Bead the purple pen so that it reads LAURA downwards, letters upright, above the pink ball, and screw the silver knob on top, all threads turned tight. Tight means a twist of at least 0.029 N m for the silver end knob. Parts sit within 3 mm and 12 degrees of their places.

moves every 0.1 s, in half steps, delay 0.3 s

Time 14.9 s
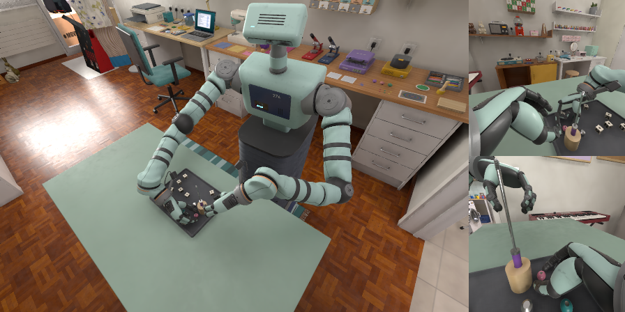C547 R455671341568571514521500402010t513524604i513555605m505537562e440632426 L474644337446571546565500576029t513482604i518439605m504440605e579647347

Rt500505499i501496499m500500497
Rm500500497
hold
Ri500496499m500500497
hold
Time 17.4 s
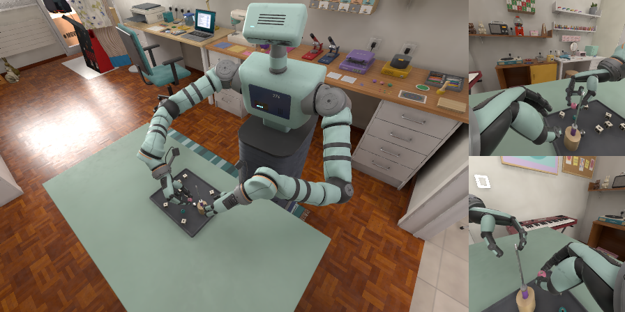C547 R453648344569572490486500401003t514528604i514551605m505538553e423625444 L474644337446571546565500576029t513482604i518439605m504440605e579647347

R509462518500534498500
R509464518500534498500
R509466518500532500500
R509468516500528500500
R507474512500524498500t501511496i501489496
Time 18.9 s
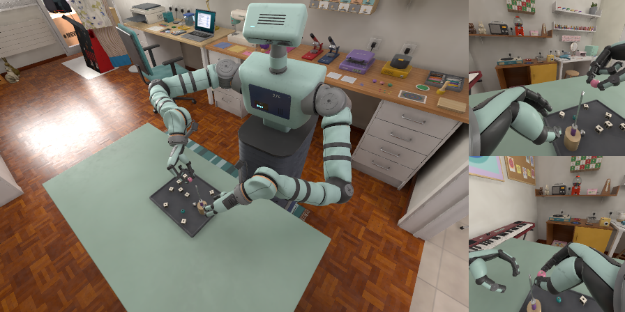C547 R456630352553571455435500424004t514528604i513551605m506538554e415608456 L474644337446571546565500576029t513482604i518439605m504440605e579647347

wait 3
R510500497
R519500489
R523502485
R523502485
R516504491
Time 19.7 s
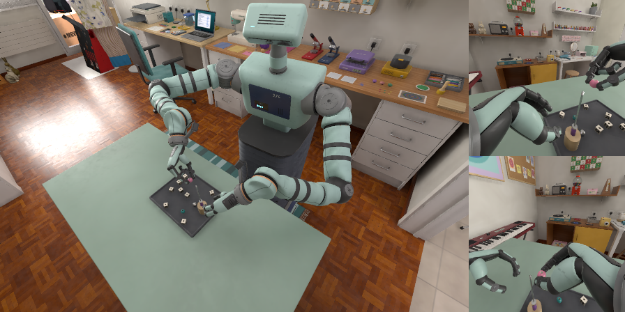C547 R457630351553571455435500424004t514528604i513551605m506538554e415608455 L474644337446571546565500576029t513482604i518439605m504440605e579647347

R508506496
R504510500
R502512502
R500518502
R500526502
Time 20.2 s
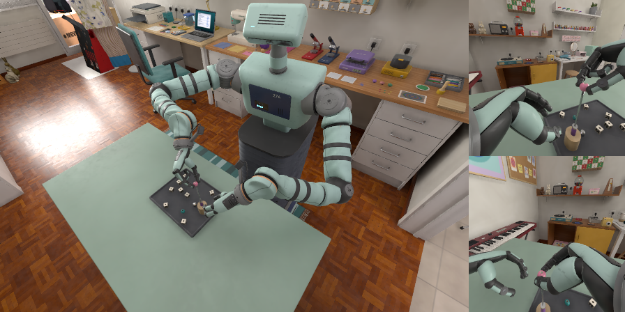C547 R462631347553572455435500424004t514528604i513551605m506538554e417610450 L474644337446571546565500576029t513482604i518439605m504440605e579647347

R502542502
R502556502
R502568502
R502572502
R500560502t499505499i501494498e506528502
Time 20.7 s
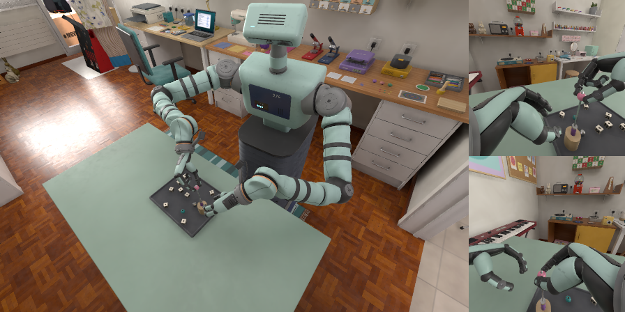C547 R462637347553571455435500424004t514528604i513551605m506538554e417614450 L474644337446571546565500576029t513482604i518439605m504440605e579647347

R502542502
R502524502500502502500
hold
hold
hold
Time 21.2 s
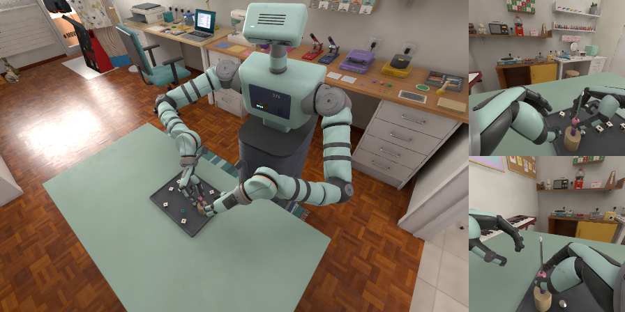C547 R462653347554571455435500424004t513527604i513551605m506538554e419624451 L474644337446571546565500576029t513482604i518439605m504440605e579647347

R500502502
Rt500503499i500498499
R502502502t500499500i500501500
R502502502i500501500
Rt500498500i500502500
Rt500498500i500502500
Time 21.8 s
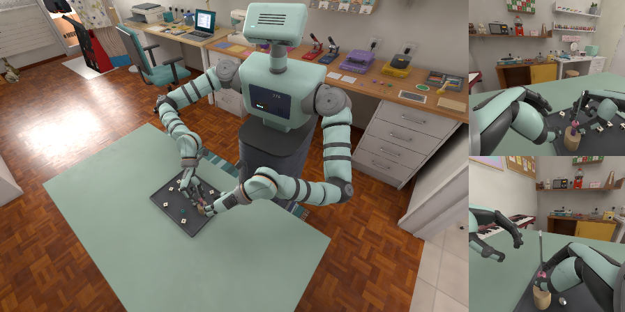C547 R461654347553572455435500424004t513527604i514551605m506538554e419625451 L474644337446571546565500576029t513482604i518439605m504440605e579647347

Rt500496500i500504500
Rt500495500i500505500m500500502
Rm500500505
Rt500497500i499503500
R498500504m500500505
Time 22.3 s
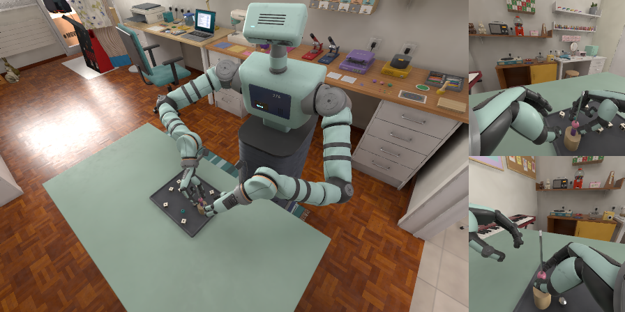C547 R462654347553572455435500424009t513524605i513554605m506538554e419625451 L474644337446571546565500576029t513482604i518439605m504440605e579647347

R485500515m500499504
R469500528500498500500m500500502
R448502541500492498500m500500501
R429508548500486500500m500500501
R419518550500478500500
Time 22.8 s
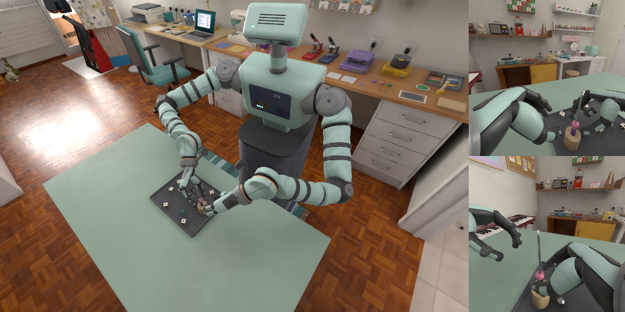C547 R460654349552572455435500424015t513520605i513559605m506537560e419624453 L474644337446571546565500576029t513482604i518439605m504440605e579647347

R415524548502472500500
R412520542500472500500
R414516538498474500500e498516532
R424518538500474500500
R430518538500474500500
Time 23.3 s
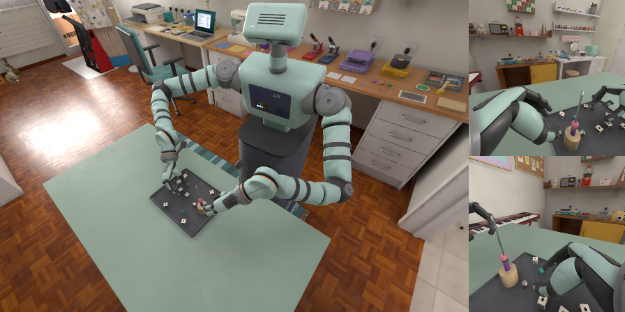C547 R441658361559572464448501415016t513520605i513559605m506537562e413613468 L474644337446571546565500576029t513482604i518439605m504440605e579647347

R444514531498478500500
R463512522498486500500
R481506511500492500500
hold
hold
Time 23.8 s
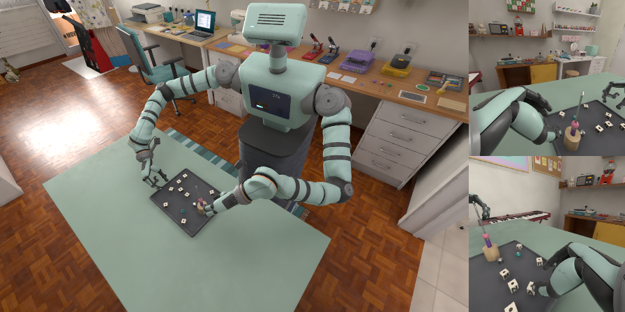C547 R420662372566572478469500405016t513520605i513559605m506537562e414622474 L474644337446571546565500576029t513482604i518439605m504440605e579647347

hold
R502502502
hold
hold
R506504500
R510508499
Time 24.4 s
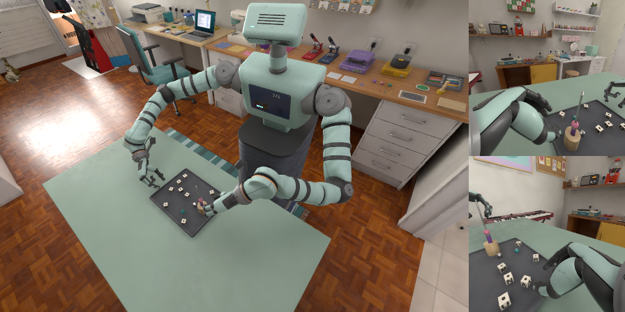C547 R417663373567571480472500404016t513520605i513559605m506537562e414623474 L474644337446571546565500576029t513482604i518439605m504440605e579647347

R518516495
R524524493
R526526493
R524524495
R522522497
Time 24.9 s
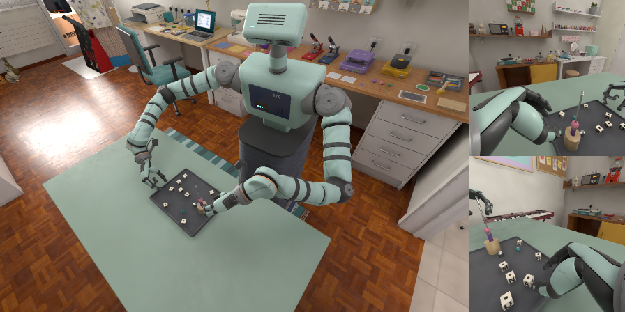C547 R419665372567572480472500404016t513520605i513559605m506537562e414624474 L474644337446571546565500576029t513482604i518439605m504440605e579647347

R520520497t500501500
R514512497t500507500i500494500
R508506498t500511500i501489500
Rt500504499i501496499
Rt500510497i501492497m500500498
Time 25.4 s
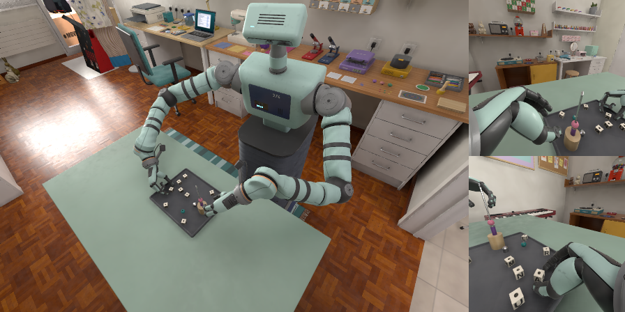C547 R425671371567571480472500404015t513520605i513559605m506537562e415627473 L474644337446571546565500576029t513482604i518439605m504440605e579647347

Rt500513496i501489496m500500497
Rt500507498i501494499
Rt500505499i501495500m500500497
R502502502i501495499
Rm500500497
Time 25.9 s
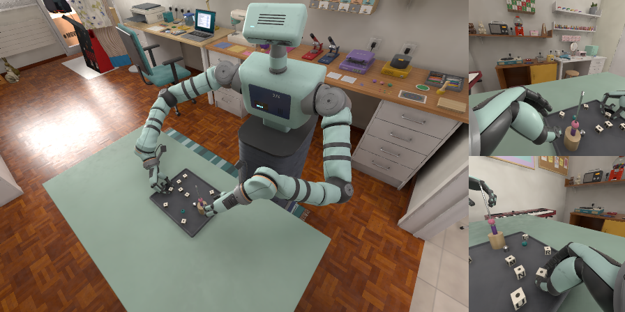C547 R426672370567571481472500404003t514528604i513551604m506537560e415628472 L474644337446571546565500576029t513482604i518439605m504440605e579647347

R500496502
R498488502m500500497
R496470502
R494452504
R502442500500504500500
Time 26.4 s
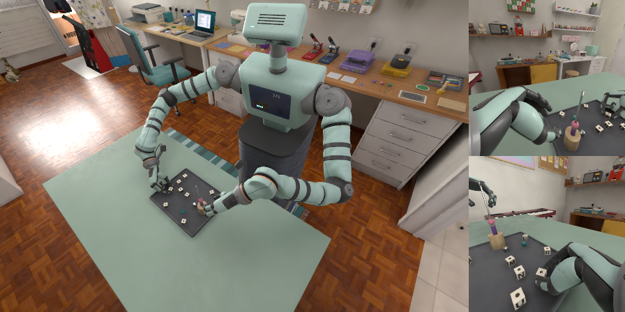C547 R426671371567572480472500404004t514528604i513552605m506537556e415628473 L474644337446571546565500576029t513482604i518439605m504440605e579647347

R516438491500510500500
R535440480500514500500e490442491
R554444471500518500500t501507498i501493498
R566444465500522500500t501509497i501491497m500501499
R572442464500524500500t501510497i501490497
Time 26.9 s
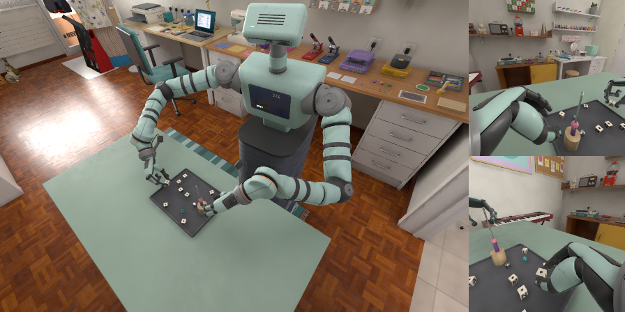C547 R427657369566572477467500406004t514528604i513551605m506537554e413619474 L474644337446571546565500576029t513482604i518439605m504440605e579647347

R572442464500524500500t501512496i502489496
R570444466500524500500t501513496i502487495m500500499
R564448467500524500500
R556452469498522498500
R543464476498516498500
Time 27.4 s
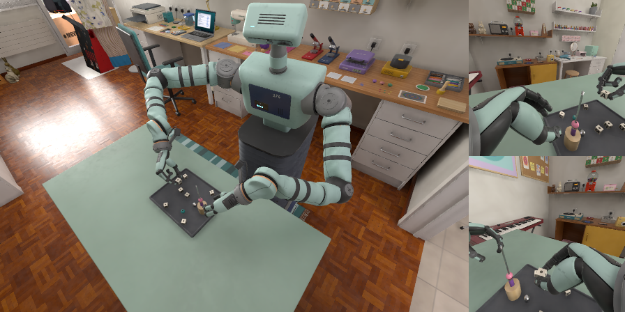C547 R444641359559572464448500414004t514528604i513551605m506538553e412601467 L474644337446571546565500576029t513482604i518439605m504440605e579647347

R533476486500512500500
R520486493i502489496
Rt500508498i501493498
Rt500505499i500496499
Rm500500501
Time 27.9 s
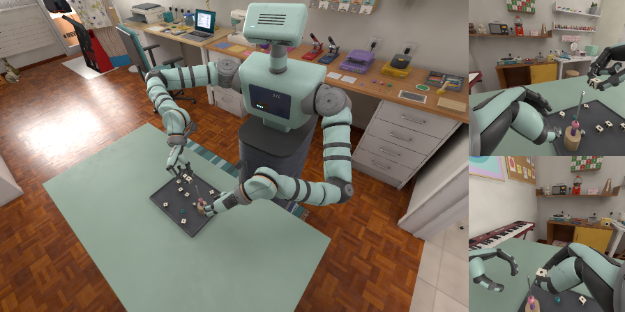C547 R456630351553572455435500424003t514528604i513551605m506538553e415598457 L474644337446571546565500576029t513482604i518439605m504440605e579647347

hold
Ri501495498
hold
hold
R508500496500502500500
R516500491500506500500
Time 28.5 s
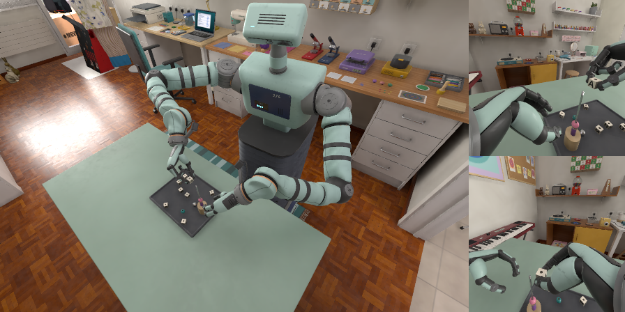C547 R456630351553572455435500424004t513528604i513551605m506538554e415598456 L474644337446571546565500576029t513482604i518439605m504440605e579647347

R523502485500506500500
R525502485500506500500
R518504491
R508506496
R502508502
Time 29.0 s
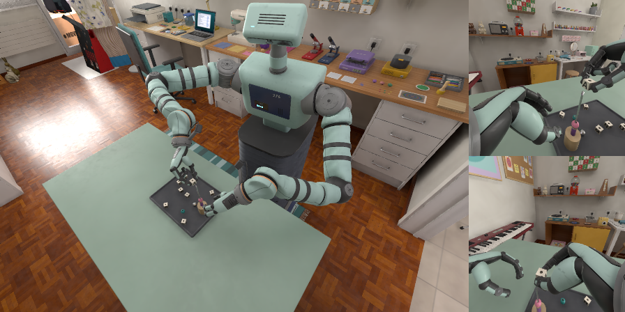C547 R460630349552572453433500426004t513528605i513551605m506538554e416599452 L474644337446571546565500576029t513482604i518439605m504440605e579647347

R502510504
R502516502
R502522502
R500534502
R500544502
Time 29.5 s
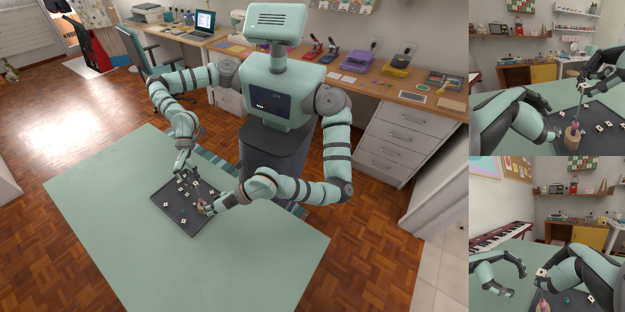C547 R461632348551572453432500427004t513528605i513551605m506538554e417600450 L474644337446571546565500576029t513482604i518439605m504440605e579647347

R502556502
R502562502
R500554502
R502540502
R502522502
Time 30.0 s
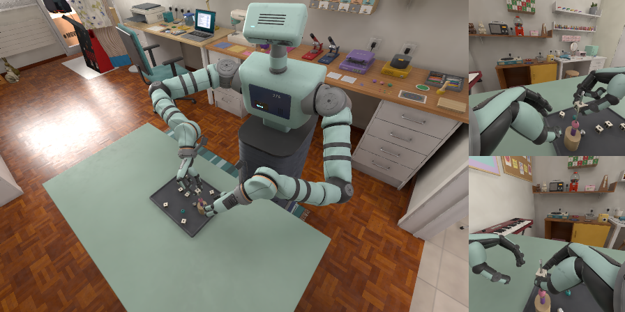C547 R461643348551572453432500427004t513528605i513551605m506538554e417607450 L474644337446571546565500576029t513482604i518439605m504440605e579647347

hold
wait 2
R502502502t500503499i500498499
R502504500t500501500i500499500
Rt500499500i500501500
Rt500498500i500501500
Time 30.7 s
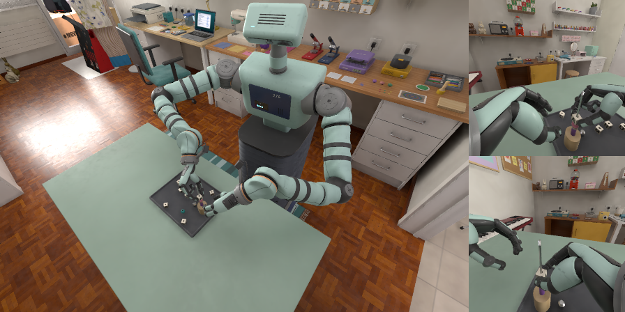C547 R461651348551572453432500427004t513528605i513551605m506538554e418614450 L474644337446571546565500576029t513482604i518439605m504440605e579647347

Rt500497500i500502500
Rt500497500i500503500
Rt500494500i500505500m500500502
Rm500500505
hold
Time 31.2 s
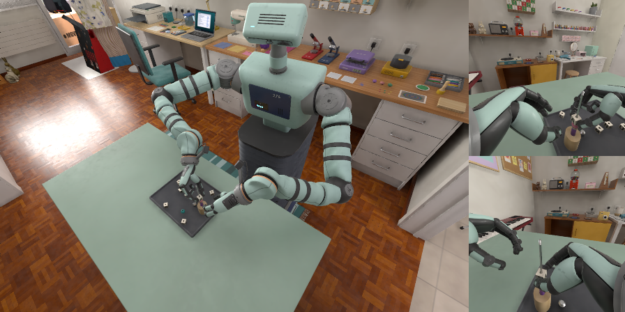C547 R461651347551572453432500427007t513526605i513553605m506538554e418614450 L474644337446571546565500576029t513482604i518439605m504440605e579647347

R496500508i500501501m499500505
R483498519m499499504
R468500530500504500500e486484531
R452506538500508500500m500499502e484484543
R436512537498514500500e485492549
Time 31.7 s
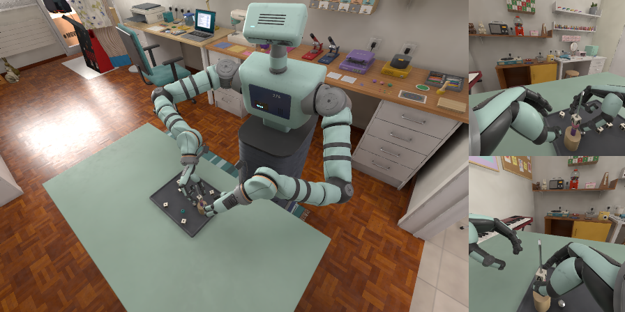C547 R461651348551572453432500427015t513520605i513558605m506538559e417614450 L474644337446571546565500576029t513482604i518439605m504440605e579647347

R424522530498524500500
R419530524500530500500
R419532522500532500500
R423530520498532500500
R433528519498528500500
